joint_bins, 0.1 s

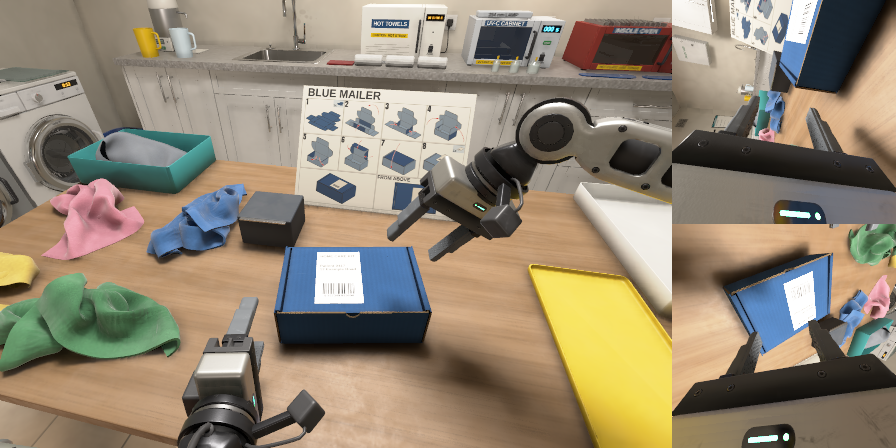R joints 86 49 -81 102 100 -66 52, 482 -114 976, 16 51 -84, -1 86 52, 66. L joints 41 39 -95 135 -41 -98 -1, 389 112 903, 98 3 -21, -21 -1 -98, 66. Torso joints 382. Base. Camera 127 0 1270, 80 0 -59, 0 -100 0

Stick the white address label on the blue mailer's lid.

done
